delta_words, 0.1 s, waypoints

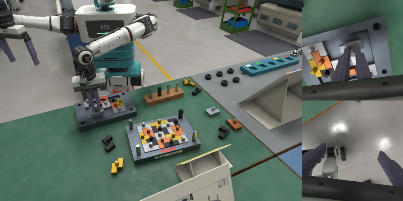R -623 419 841, 0 100 0, -97 -1 24, 128. L -261 570 659, 0 100 0, -96 0 -27, 13. Base. Camera 638, -1 63 78, 100 2 0

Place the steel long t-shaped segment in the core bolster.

R right 0 L down 8 tipaway 0 close 13 B500500500
